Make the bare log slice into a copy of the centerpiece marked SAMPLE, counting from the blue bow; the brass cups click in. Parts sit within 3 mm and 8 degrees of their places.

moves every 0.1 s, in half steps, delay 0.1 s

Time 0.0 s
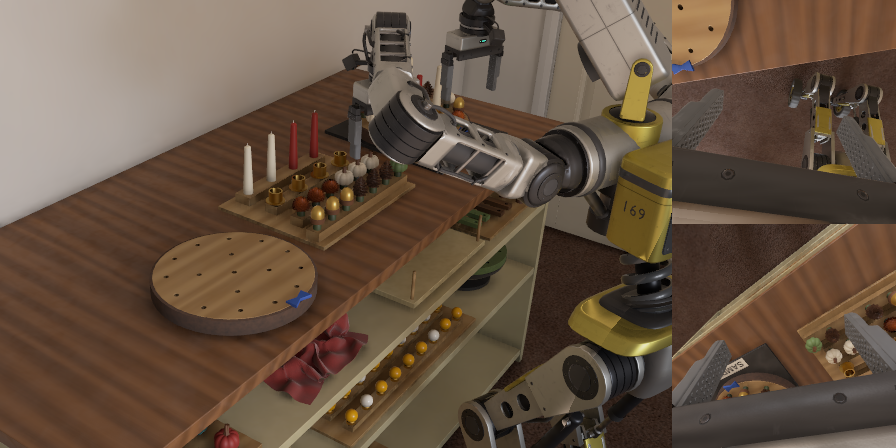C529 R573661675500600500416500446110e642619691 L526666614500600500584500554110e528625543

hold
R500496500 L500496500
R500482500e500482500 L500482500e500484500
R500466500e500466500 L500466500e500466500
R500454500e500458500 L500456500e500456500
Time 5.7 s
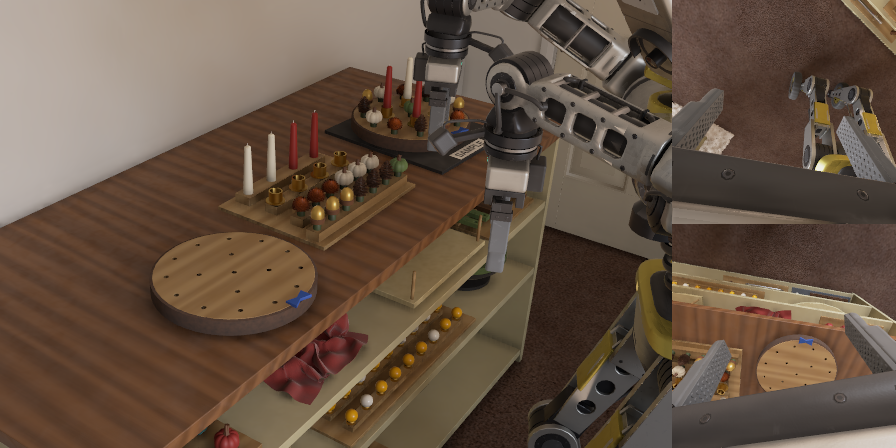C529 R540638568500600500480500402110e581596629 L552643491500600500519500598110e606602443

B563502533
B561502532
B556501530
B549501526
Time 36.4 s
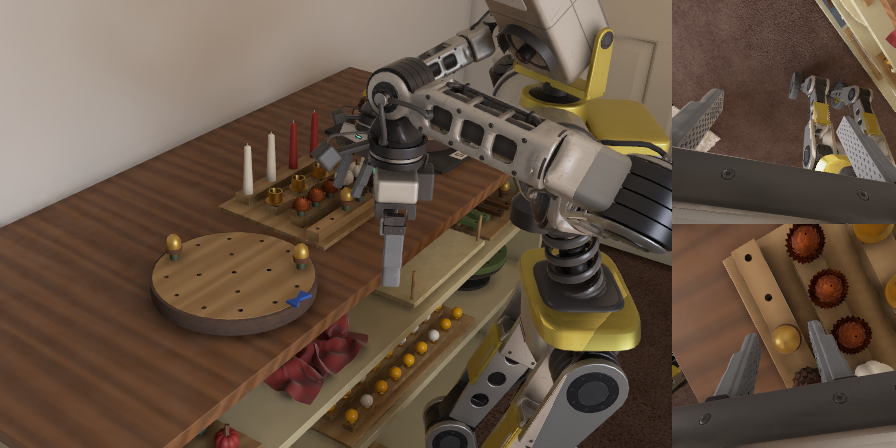C529 R512713660468591473436500577046e593634696 L520643483500600500503500600110e579602444

R500524500
R500512500
hold
hold
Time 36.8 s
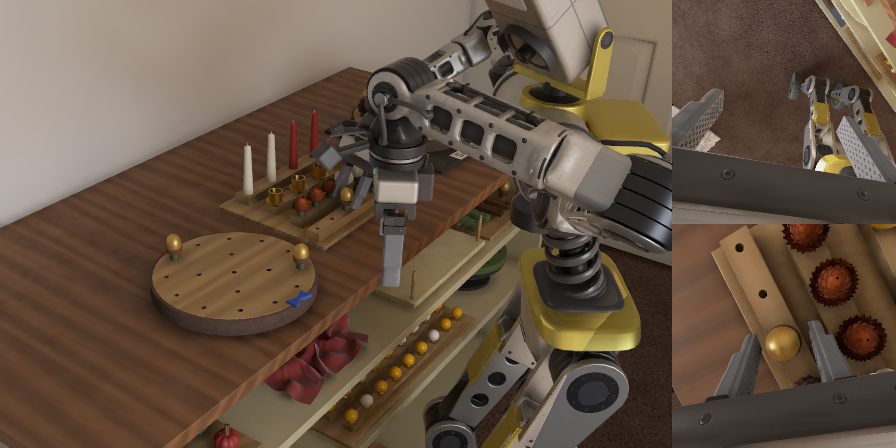C529 R512718660467591473436500577046e590635696 L520643483500600500503500600110e579602444

R500500500500500500460
R500500500500500500460
R500500500500500500462
hold
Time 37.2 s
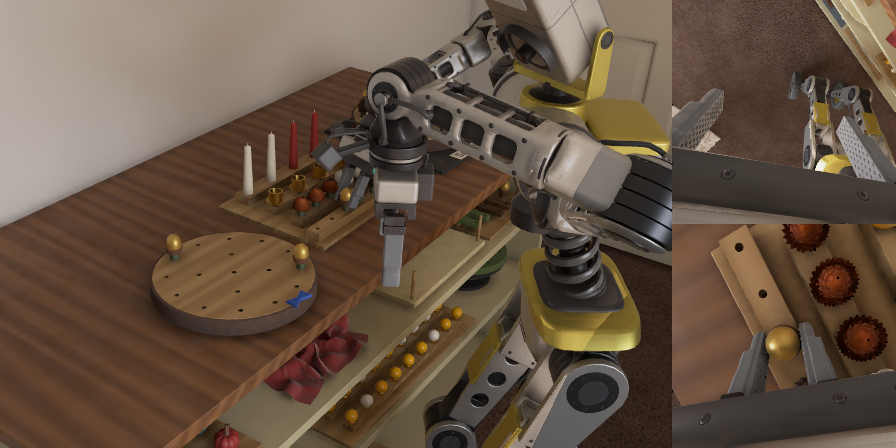C529 R512718660467591473436500577029e590635696 L520643483500600500503500600110e579602444

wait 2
R500470500
R499438494
R491424473
R479428447
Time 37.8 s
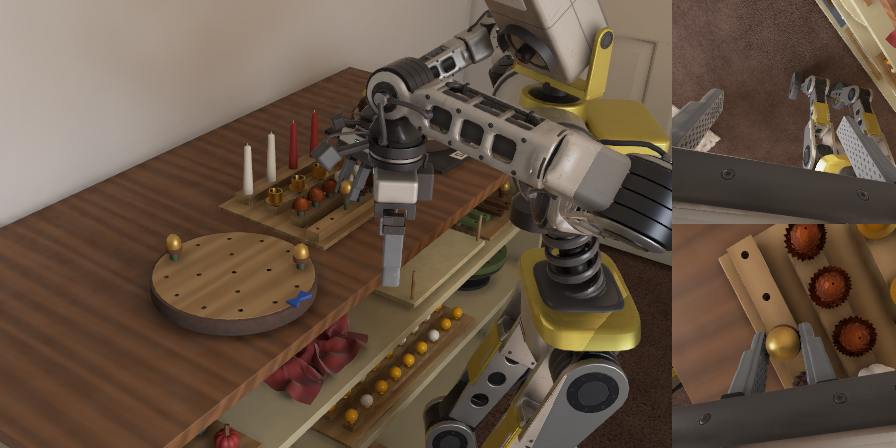C529 R512712660467591473436500577029e593633696 L520643483500600500503500600110e579602444

R468450424
R463474406
R462482400
R462484400
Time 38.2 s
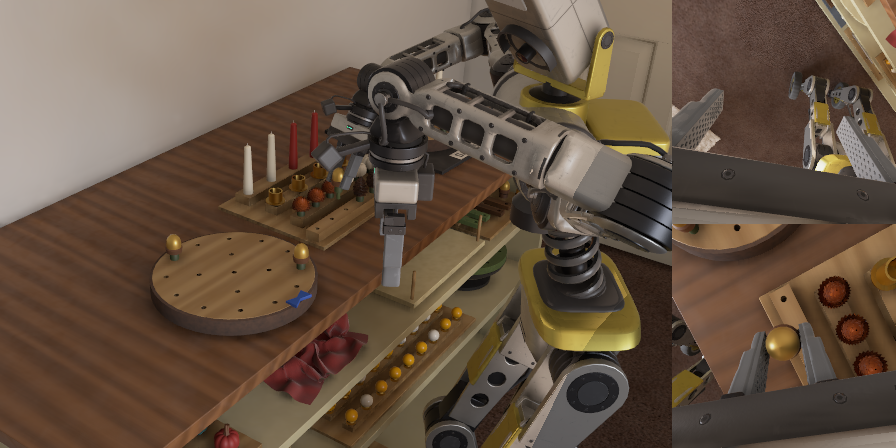C529 R506701644468591473436500577029e584636696 L520643483500600500503500600110e579602444

R462484400e398524482
R462484400e396518474
R462486400e394518463
R462488400e394516452
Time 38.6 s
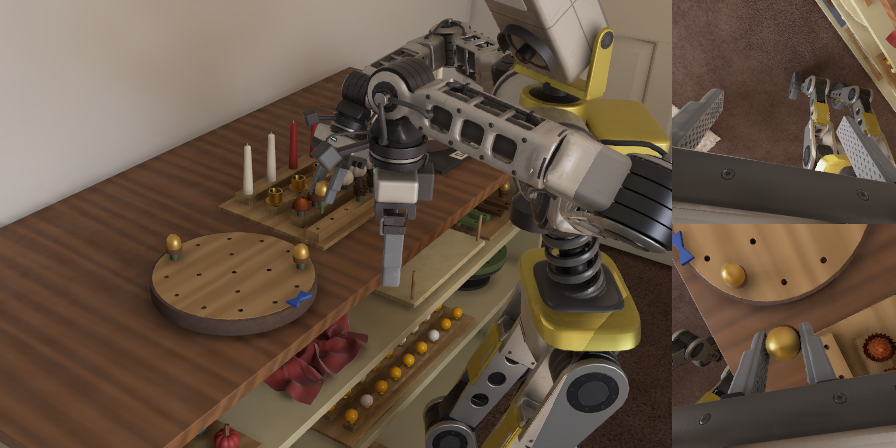C529 R498697622468591473436500577029e561642692 L520643483500600500503500600110e579602444

R462492400e398514443
R462498400
R463504399
R463510402
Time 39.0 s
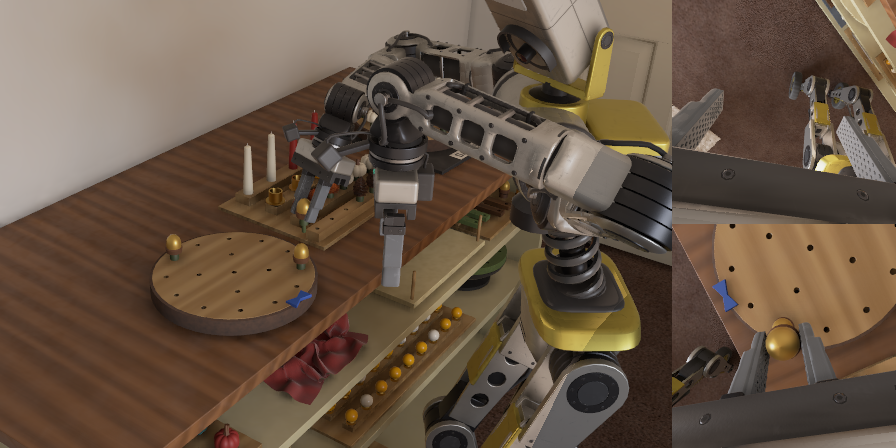C529 R490695599468591473436500577029e539645679 L520643483500600500503500600110e579602444

R464522403
R466532407
R471532425
R478524446e474510450
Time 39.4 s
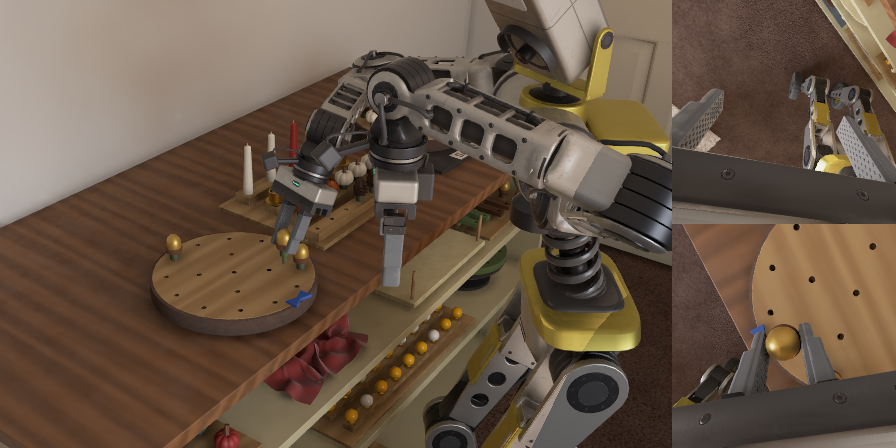C529 R482701575468591474436500577029e522651657 L520643483500600500503500600110e579602444

R490512471
hold
R500500500
hold
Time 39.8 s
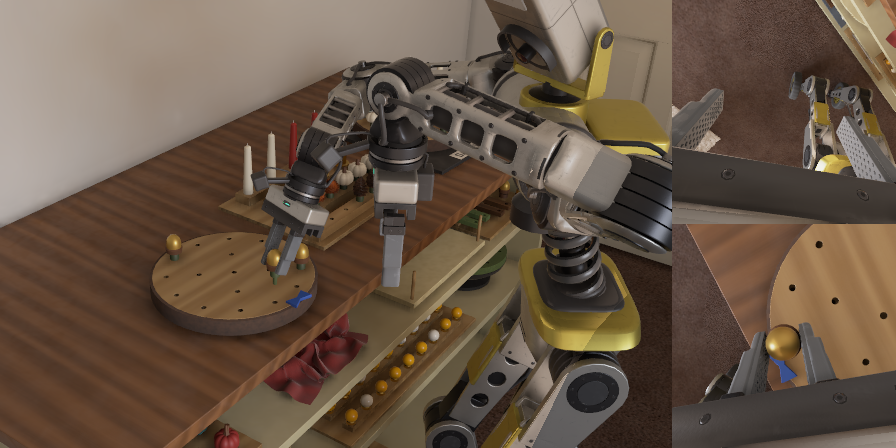C529 R480703570468591473436500577029e520651653 L520643483500600500503500600110e579602444

R500504500
R500518500
R499532503500498500500
R499538503
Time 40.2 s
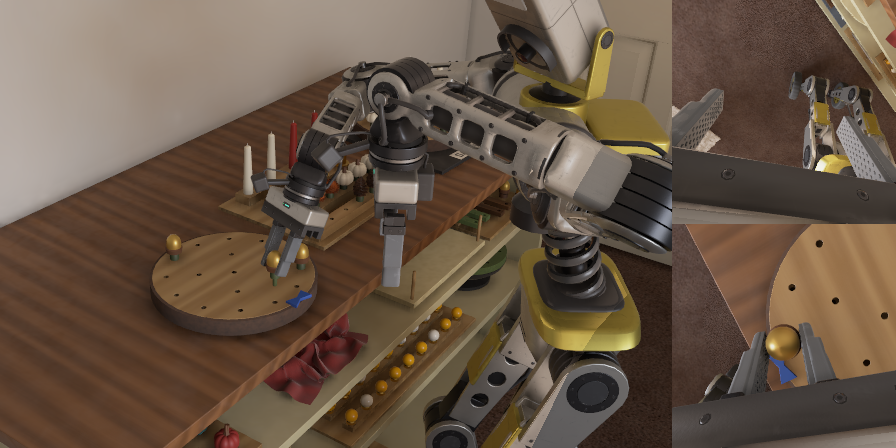C529 R480705570468591473436500577029e520652653 L520643483500600500503500600110e579602444

R498536501
R502530499
R500520500
R500518500
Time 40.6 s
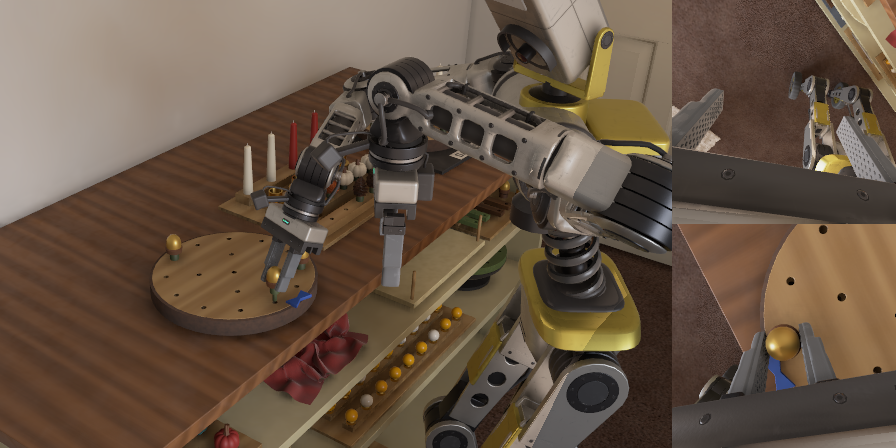C529 R480712570468591473436500577029e521656653 L520643483500600500503500600110e579602444

R500520500
R500518500
R500514500
hold
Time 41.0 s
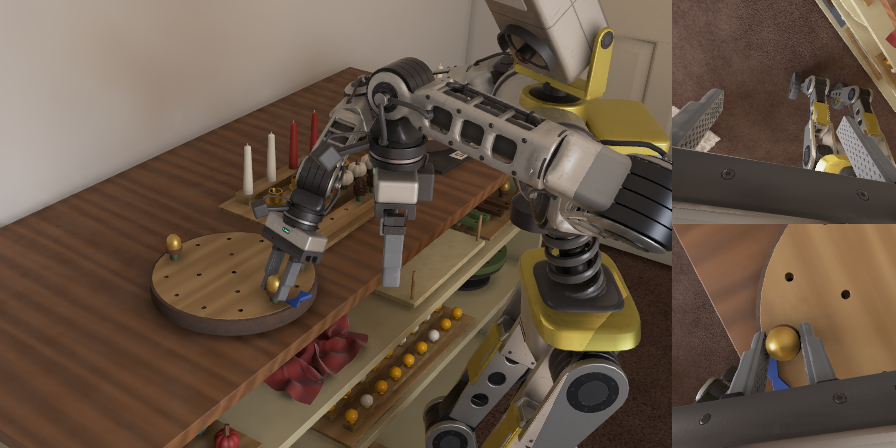C529 R479717570468591473436500577029e522658652 L520643483500600500503500600110e579602444

hold
R501504502500500500511
hold
hold
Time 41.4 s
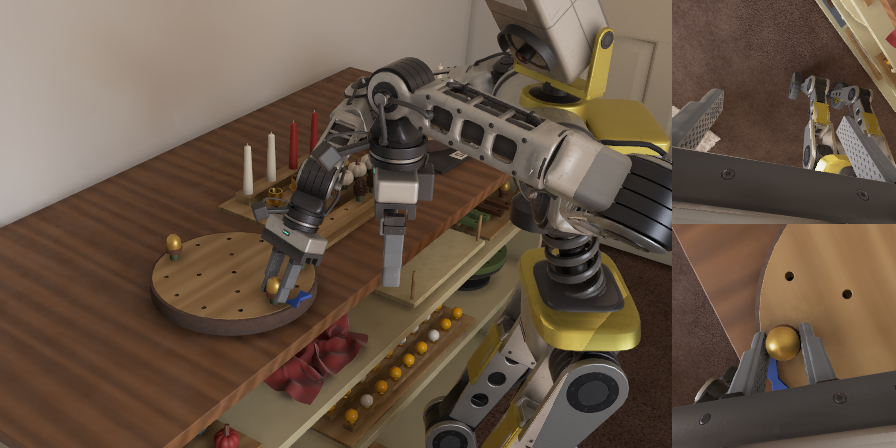C529 R479717570467591473436500577034e522658652 L520643483500600500503500600110e579602444

hold
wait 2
R500468500
R502438503
R511432528
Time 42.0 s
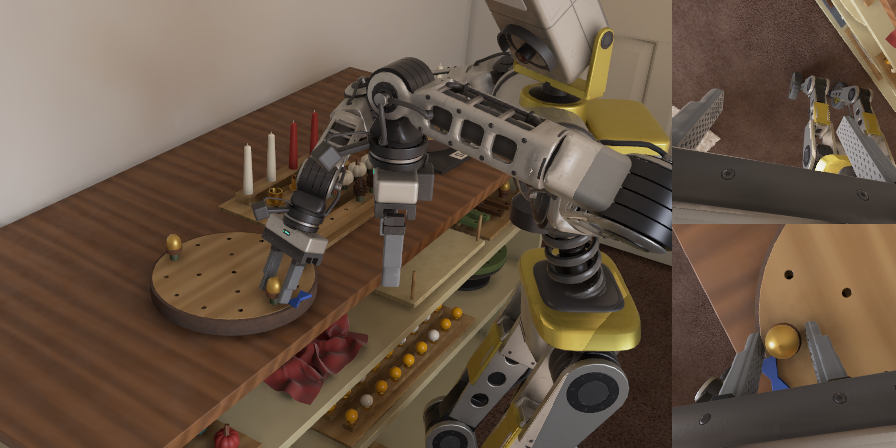C529 R480715570468591473436500577040e522658653 L520643483500600500503500600110e579602444

R523442556
R532466581e542470578
R539490593
R542500598
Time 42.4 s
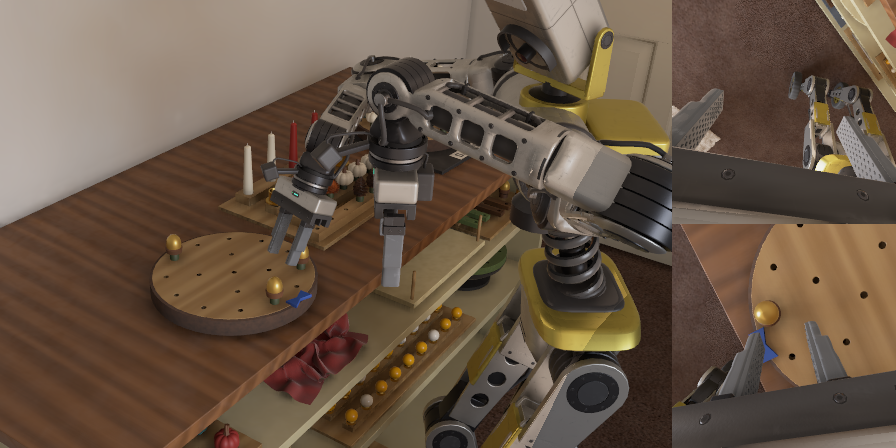C529 R484703582467591473436500577040e526651664 L520643483500600500503500600110e579602444

R542502598
R542502598
R542502598
R542502598
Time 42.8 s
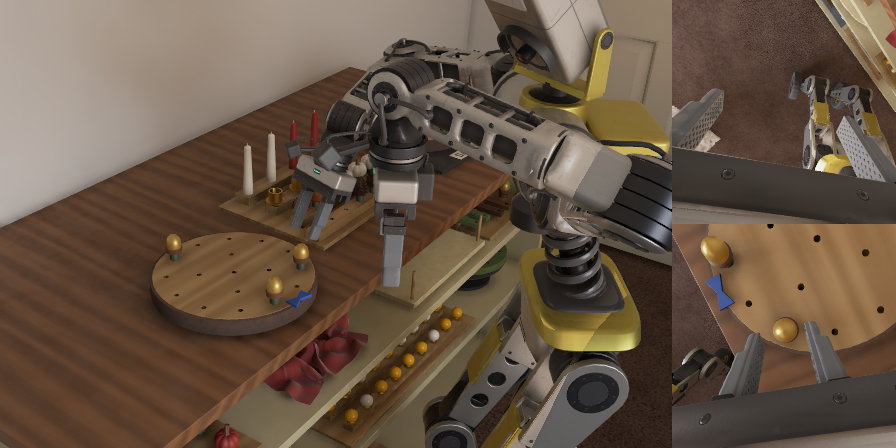C529 R494703606467590473436500577040e549647686 L520643483500600500503500600110e579602444

R540500599
R540500599
R542502598
R541502596
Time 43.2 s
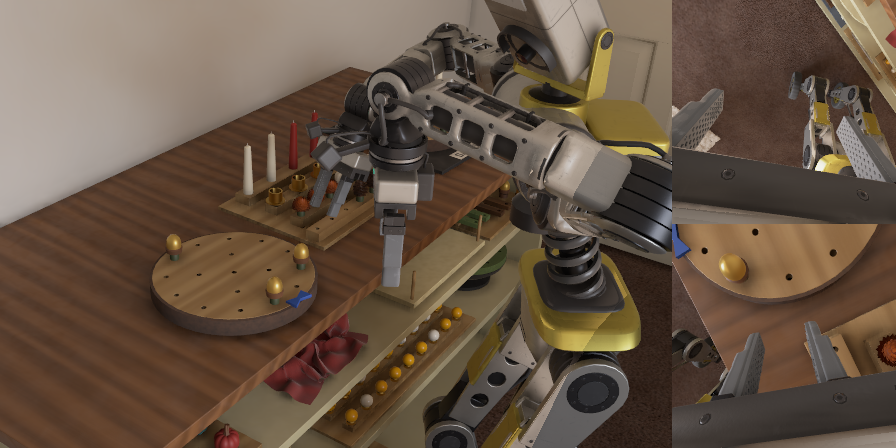C529 R503703628467590473436500577040e573640695 L520643483500600500503500600110e579602444

R540502599
R540502599
R542502598
R542502598e575476490
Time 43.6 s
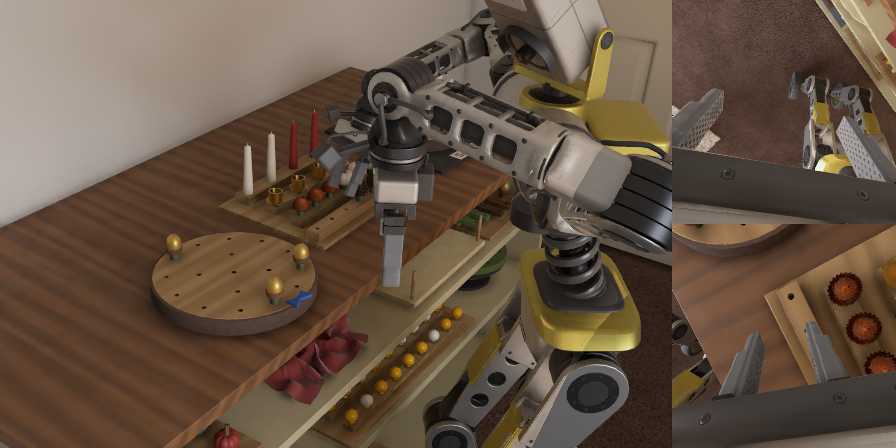C529 R512703650467590473436500577040e594633696 L520643483500600500503500600110e579602444

R539500593500502500508e568484487
R531500575
R522502552
R510502526
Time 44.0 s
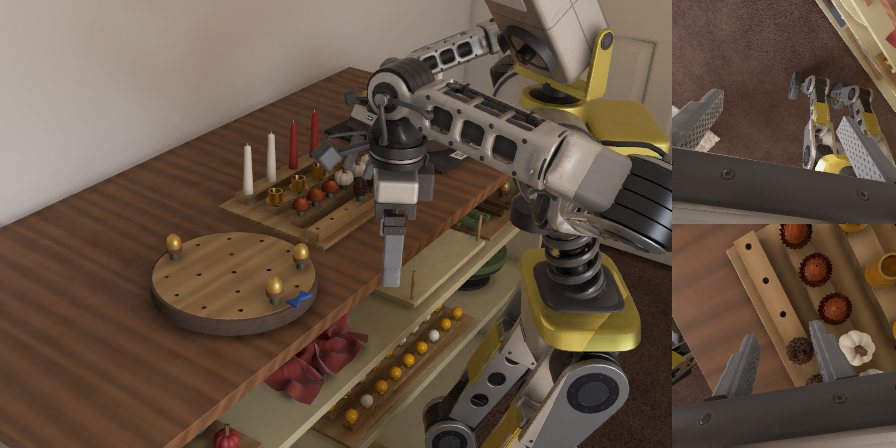C529 R518703667467590473437500577048e604630694 L520643483500600500503500600110e579602444

hold
hold
R500500500
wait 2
R500518500
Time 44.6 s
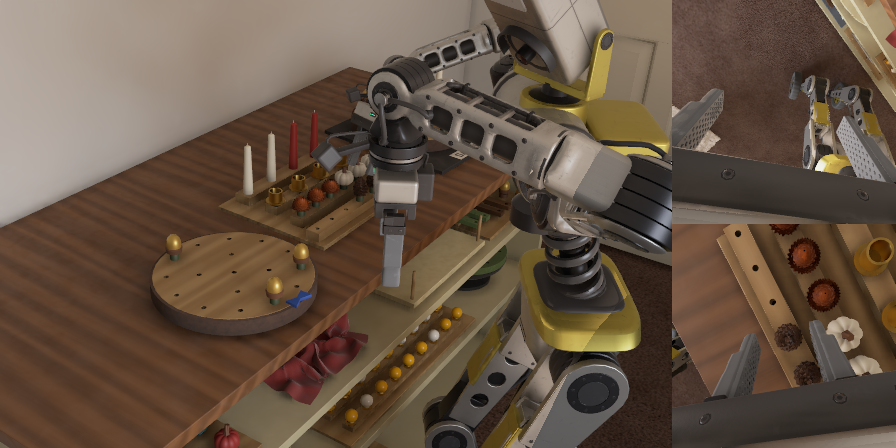C529 R520703671467590473436500577048e605629694 L520643483500600500503500600110e579602444

R500536500
R500546500
R500548500
R500544500
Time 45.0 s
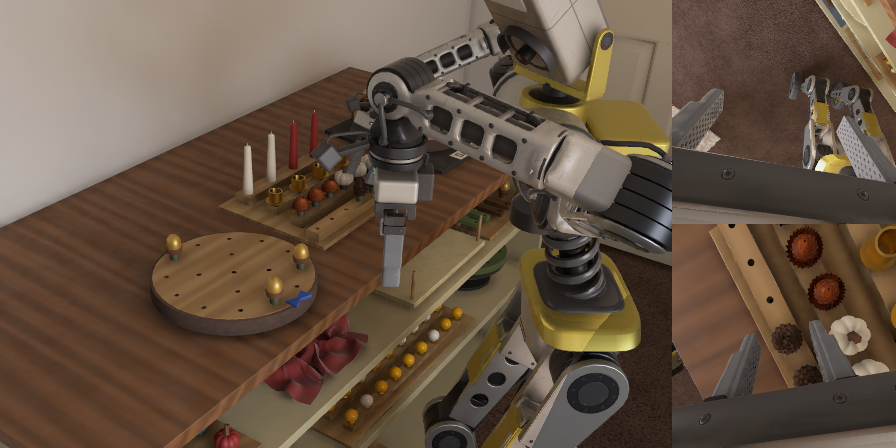C529 R520710671467590473437500577048e603630694 L520643483500600500503500600110e579602444

R500536500
R500524500
R501512502
hold
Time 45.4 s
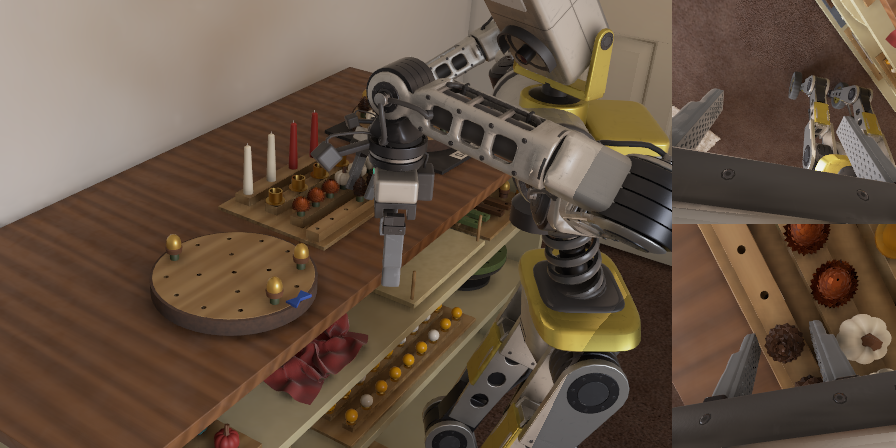C529 R520718671467590473437500577048e599631695 L520643483500600500503500600110e579602444

R500500500
R500500500499498498460
R500500500499498498460
R499498498500500500466
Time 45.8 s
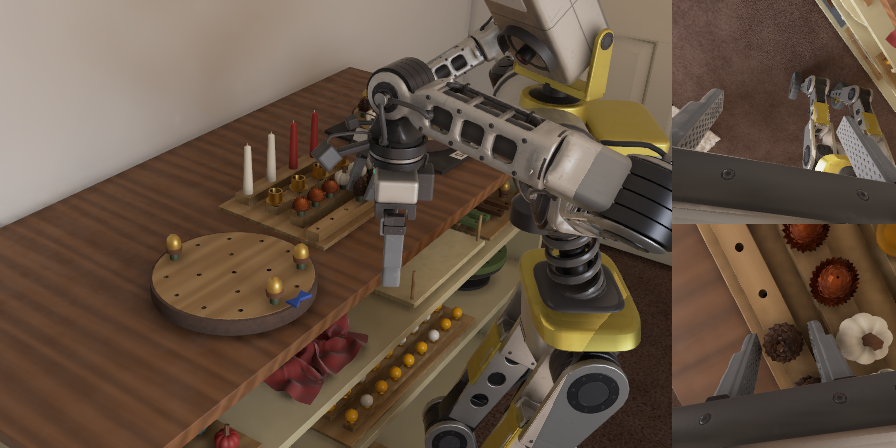C529 R520718671468591473436500577034e599631695 L520643483500600500503500600110e579602444

R499498498
R500500500
hold
hold
R500474500
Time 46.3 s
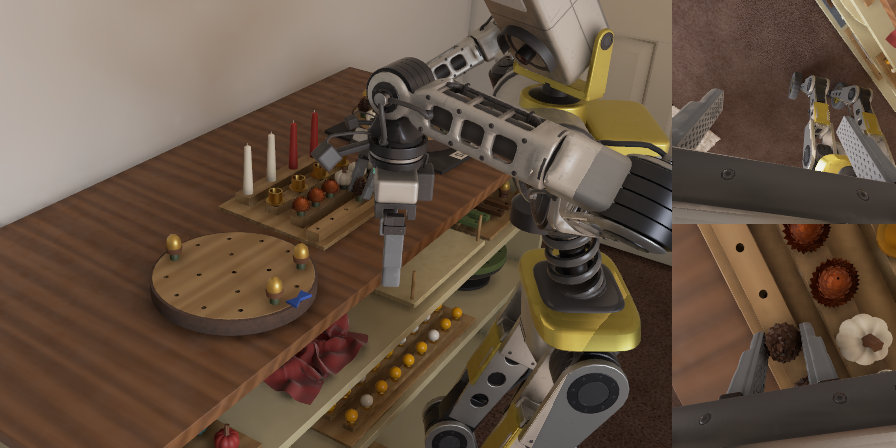C529 R520718671468591473436500577031e599631695 L520643483500600500503500600110e579602444

R499446498
R494426497
R484420488500502500500
R462434473
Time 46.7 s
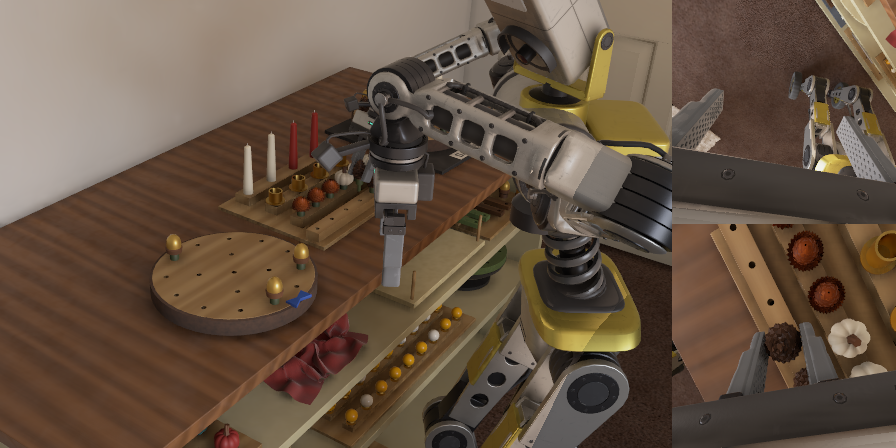C529 R519706670467591473436500577031e602630694 L520643483500600500503500600110e579602444

R439458457500504500500
R424478447500506500500
R420488444500506500500
R423490445500506500500
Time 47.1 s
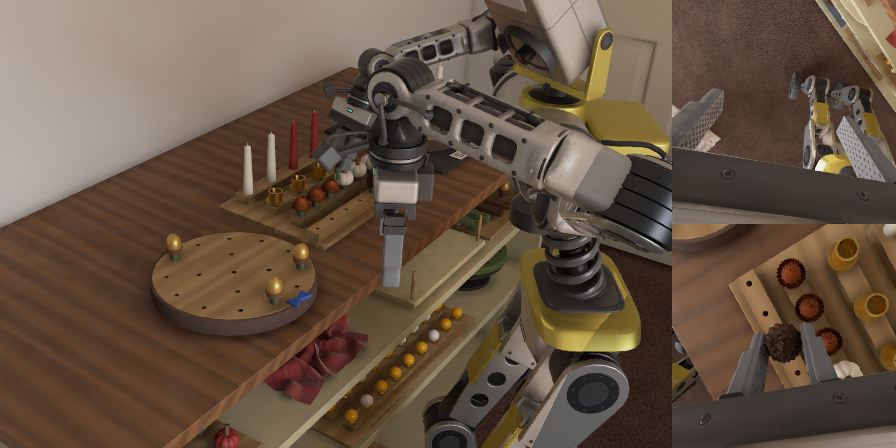C529 R505697660467591474439501579031e593633696 L520643483500600500503500600110e579602444

R423490445500506500500
R423490445501506502500e411520493
R426492447501504502500e413514485
R441492457500504500500e432506486
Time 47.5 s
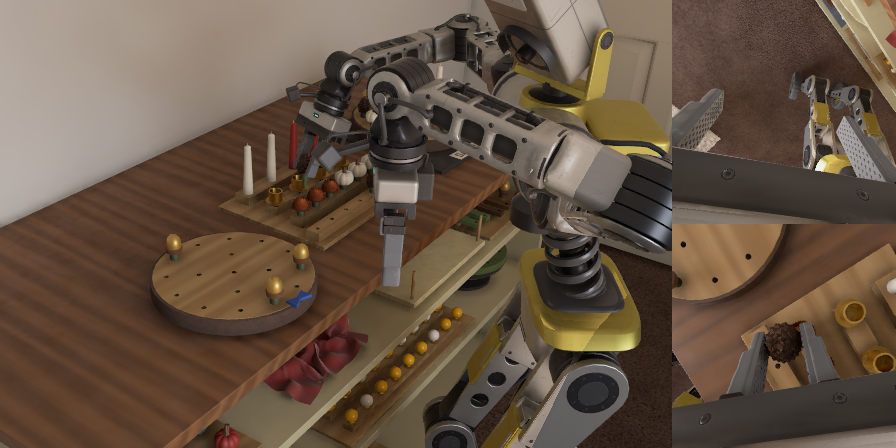C529 R488695647466591476442500582031e573639695 L520643483500600500503500600110e579602444

R460496470e451506486
R479498484
R495500496
hold
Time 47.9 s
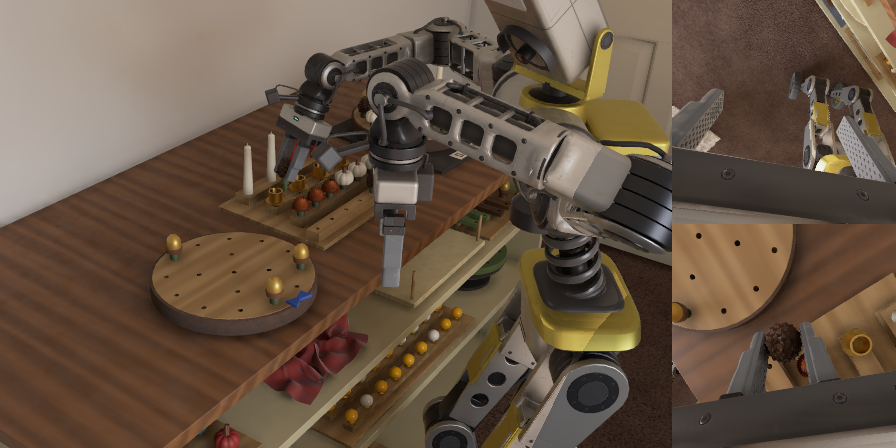C529 R481695642466591476444501583031e561640692 L520643483500600500503500600110e579602444

hold
hold
hold
R500500500 B500500505
B500500519
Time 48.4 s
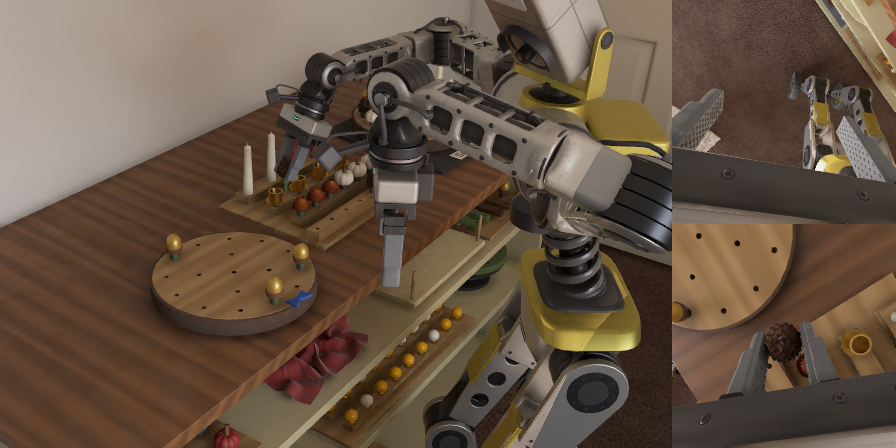C529 R481695641466591476443501582031e561640692 L520643483500600500503500600110e580602444

R499500498 B500500537
L501500497 B500500550
B500500553
R499500498 L502500499 B500500547
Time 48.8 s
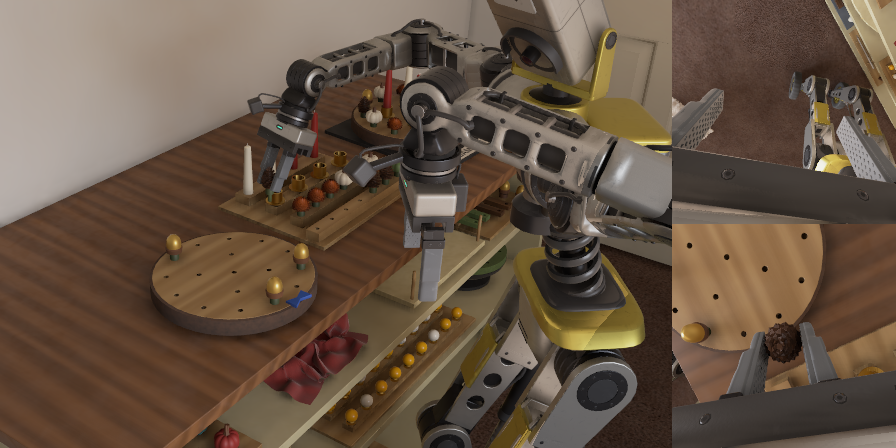C529 R472695625470591471433501574031e544640686 L533643473500600500489500599110e597602443

B500500533
R501500502 B500500515
R502500503 L498500504
R502500503498500501500
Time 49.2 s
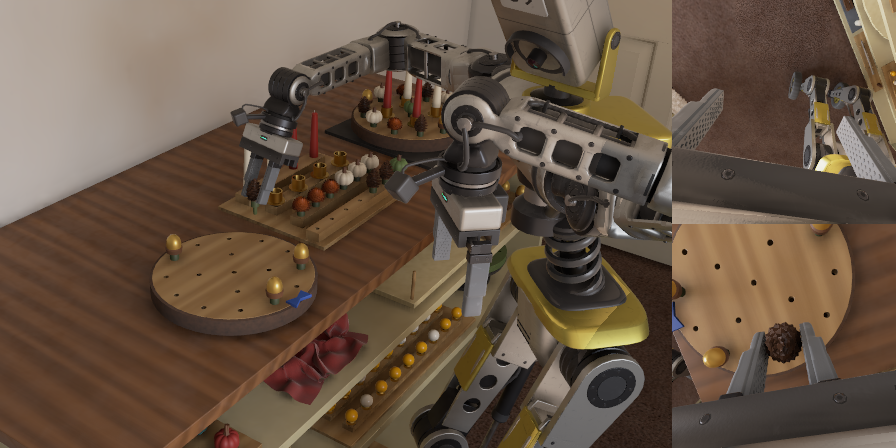C529 R468695617471591470428500569031e536640682 L539643469500600500483500599110e605602443

hold
hold
R499500498
hold
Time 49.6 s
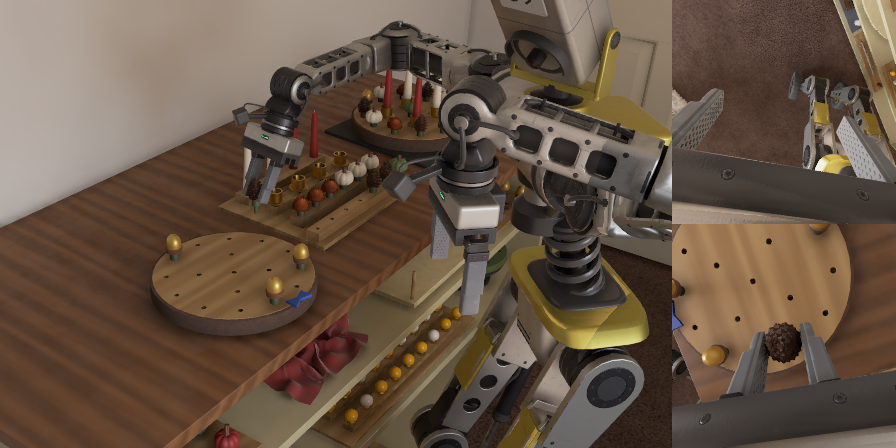C529 R468695617471591469428501570031e537640683 L538643469500600500483500599110e604602443

hold
hold
R483500487500502500500
R461500472
R441500457500504500500
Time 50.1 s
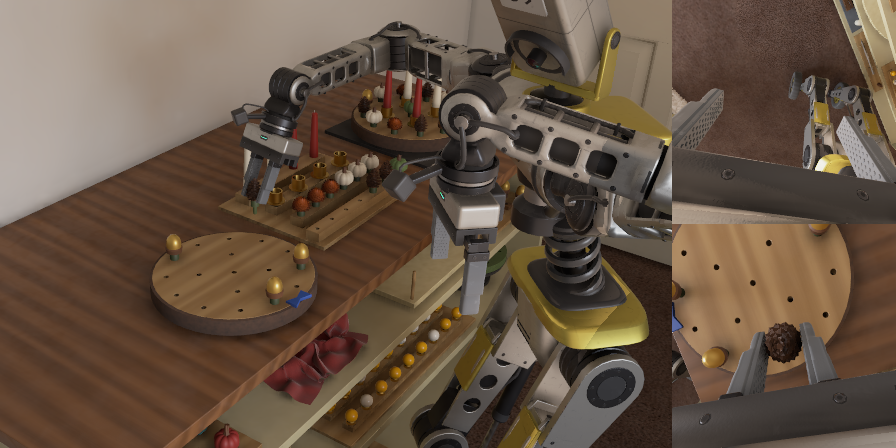C529 R466695615471591469429501570031e533641680 L538643470500600500483500599110e604602443

R430500450500506500500
R426498447501506502500
R425498446501506502500
R425498446501506502500
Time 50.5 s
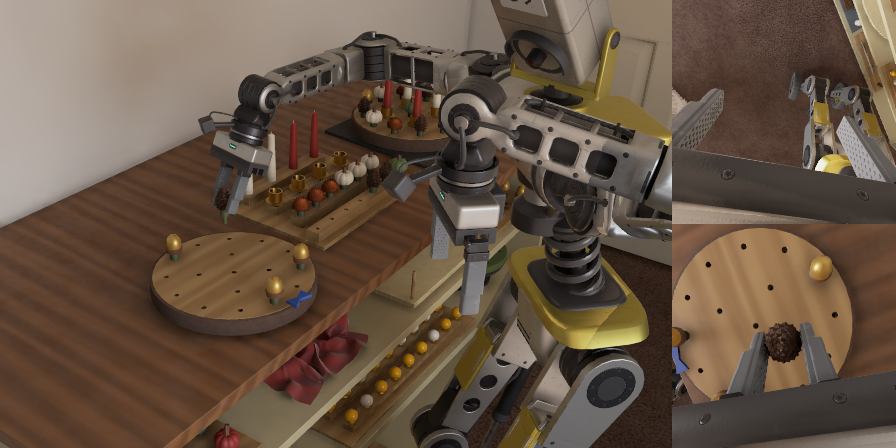C529 R453695606470591470431501572031e522643671 L538643469500600500483500599110e604602443

R425502446501506502500
R429514448499506503500
R434526452
R452536468501504502500
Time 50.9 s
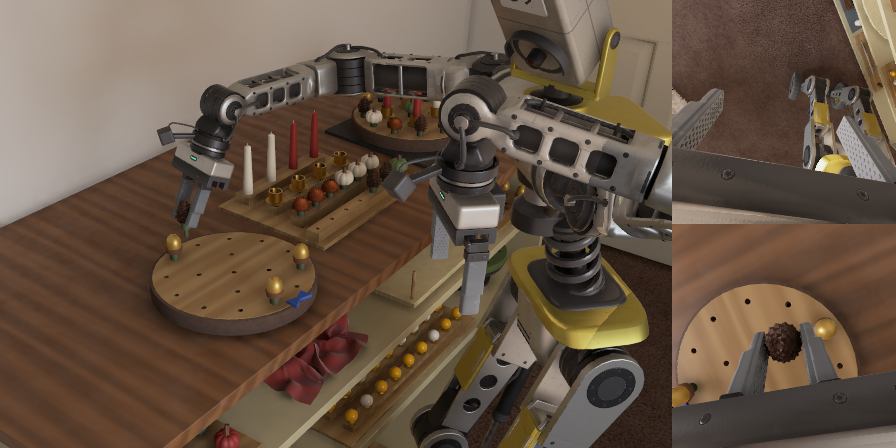C529 R437696593469591472434501575031e510645654 L538643469500600500483500599110e604602443

R471538482
R487526494
R496508498
hold
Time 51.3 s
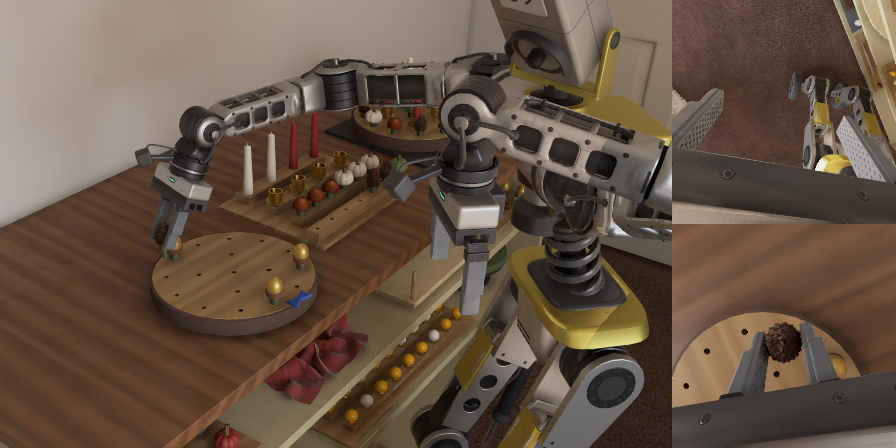C529 R430703588468591473436500577031e506648645 L538643469500600500483500599110e604602443

hold
R500518500
R501534502
R501540502
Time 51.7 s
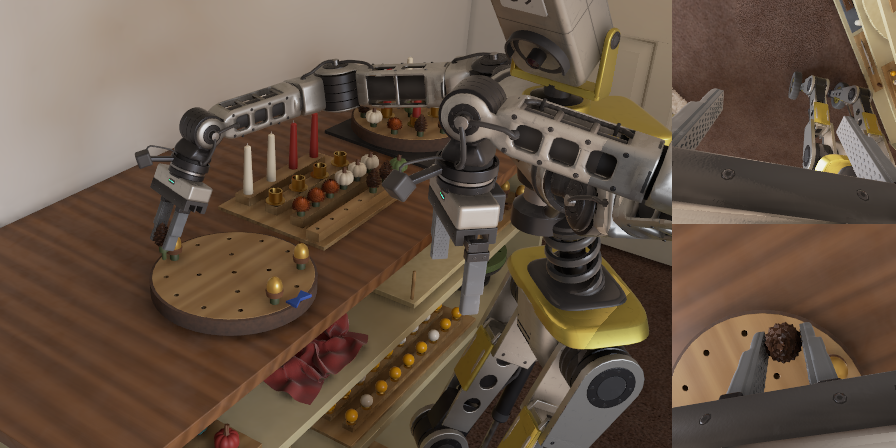C529 R429704588468591473436500577031e506649644 L538643469500600500483500599110e604602443

R498534501498500501500
R500528500
R500522500
R500520500
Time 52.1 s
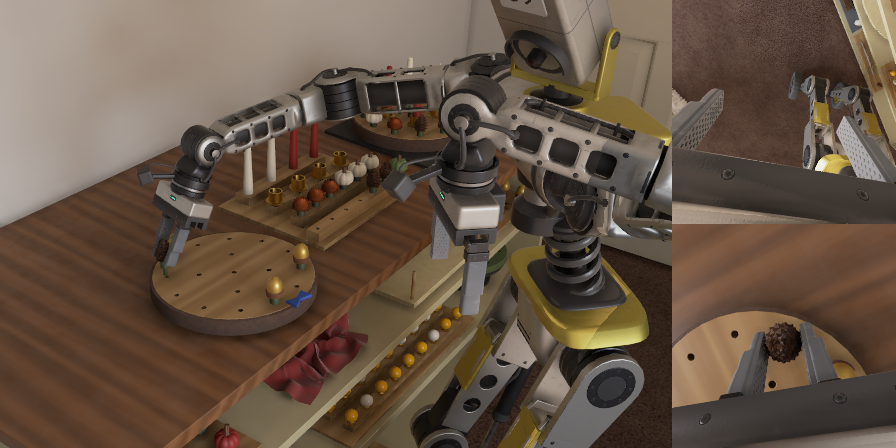C529 R429712588467590472436500576031e507653643 L538643469500600500483500599110e604602443

R500520500
R500518500
R500514500
hold
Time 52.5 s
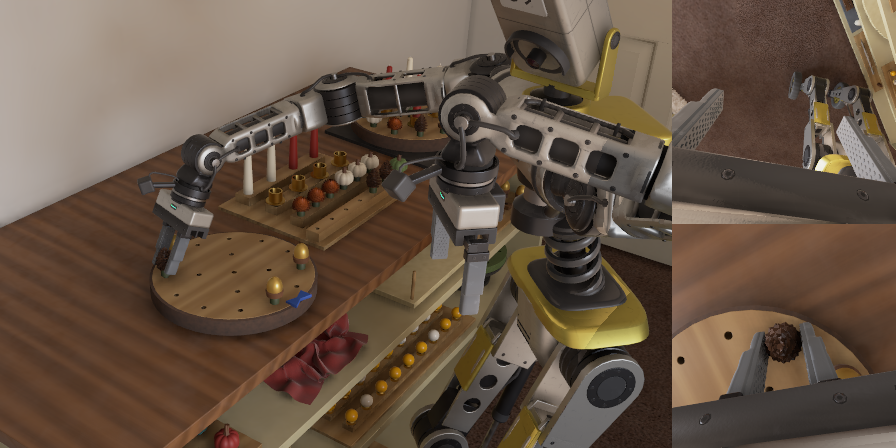C529 R429716588467590472436500577031e507654642 L538643469500600500483500599110e604602443

R500502500
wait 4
R500502500
hold
hold
R498502501499500498511
hold
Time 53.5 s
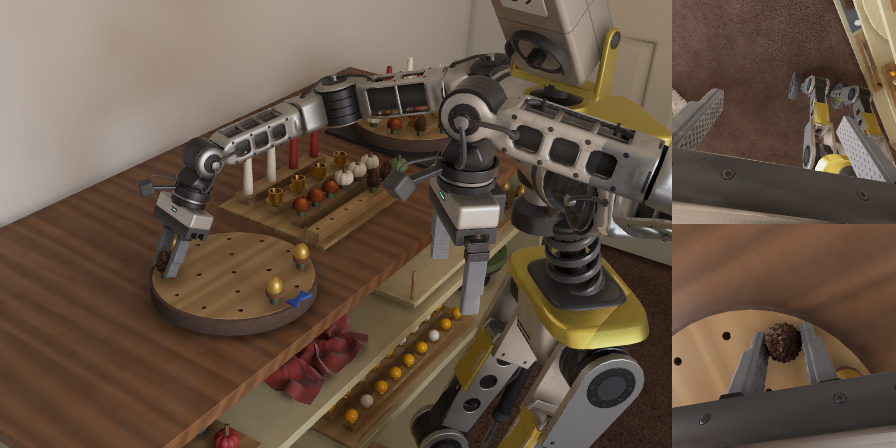C529 R429717588468590472436501576033e507655642 L538643469500600500483500599110e604602443

hold
R499500498
hold
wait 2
R500468500
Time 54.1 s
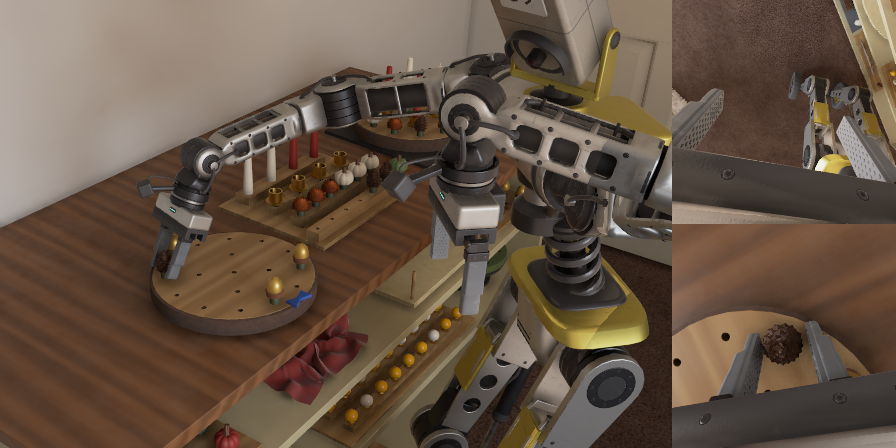C529 R429717588468590472436501577042e507655642 L538643469500600500483500599110e604602443

R505438502
R525426516501496502500e507458544
R551436533502492499506
R572462549500490500500
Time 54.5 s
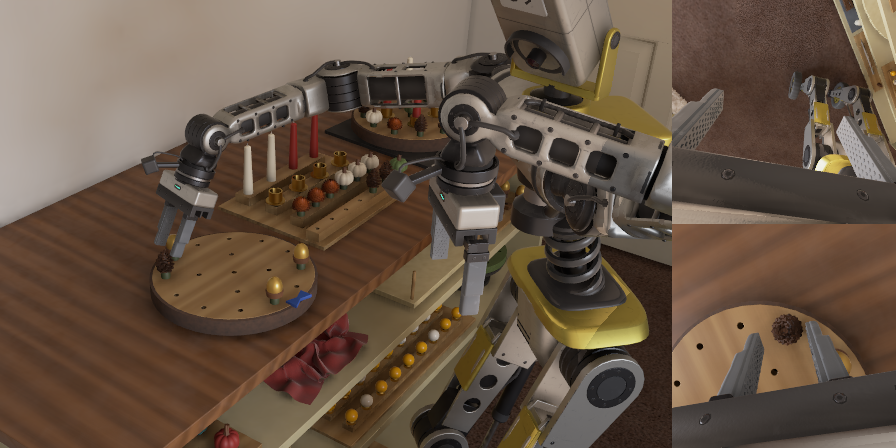C529 R435703592469591472433500575046e509647651 L538643469500600500483500599110e604602443

R585488557500490500500
R591500563499488498500
R591502563499488498500
R590504566499488498500
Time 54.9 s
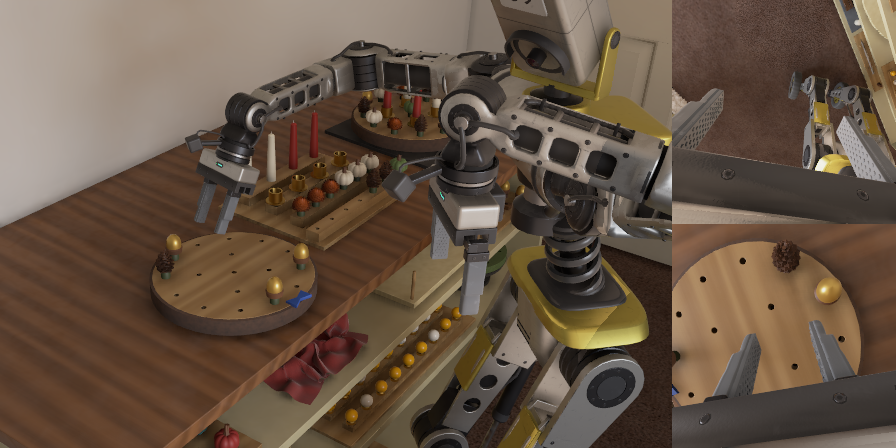C529 R451702604470590469428500570048e519646667 L538643469500600500483500599110e604602443

R589504567501486497500
R587502568501486497500
R587504568500488500500
R586504571500488500500
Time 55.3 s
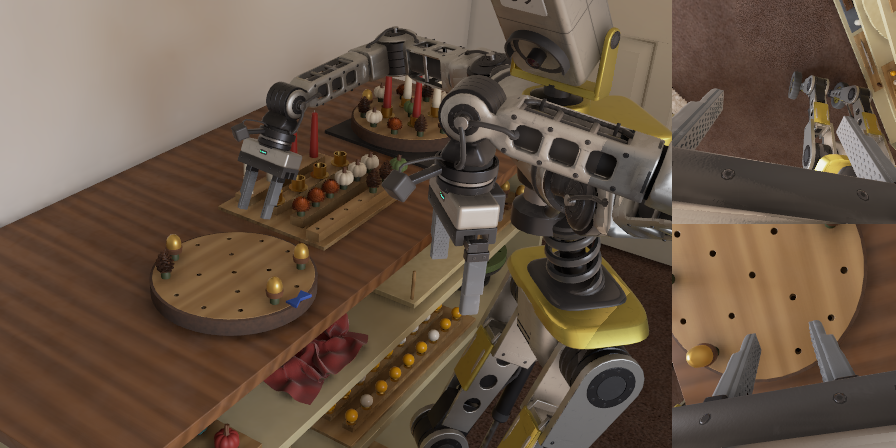C529 R470702619474591467422500563048e536643682 L538643469500600500483500599110e604602443

R584502574499486498500
R582502575499486498500
R579502575499488498500
R580502576502488499500
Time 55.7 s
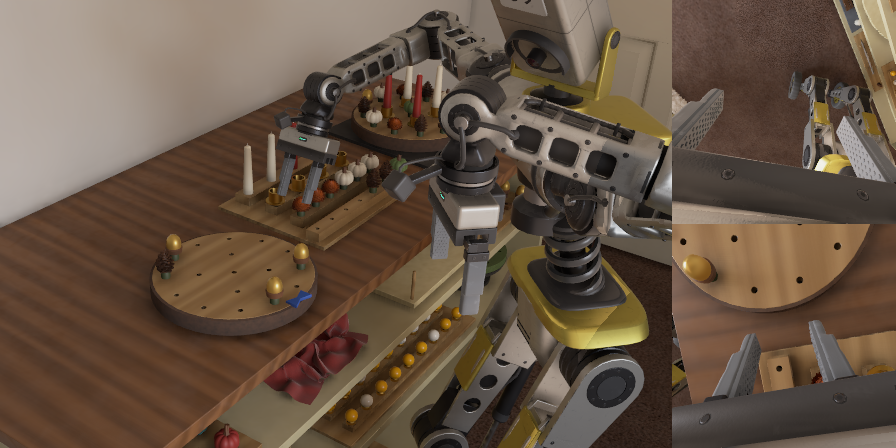C529 R489702635477590464416500555048e558636691 L538643469500600500483500599110e604602443

R577502578502488499500e595470506
R575504579499488498500
R573502580499488498500
R574502582502488499500
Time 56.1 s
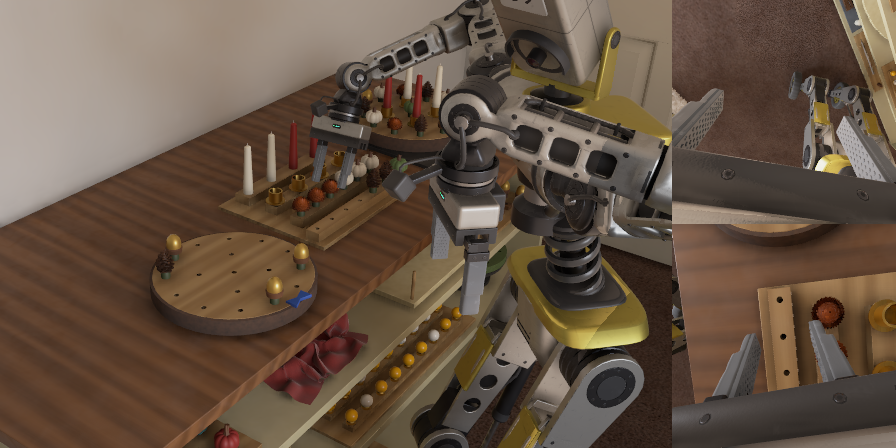C529 R507703655481590462411501547048e583627692 L538643469500600500483500599110e604602443

R572502583500488500500
R569504585500486500500e560494484
R565504583500486500500e551498485
R555504568502490499500e537500488
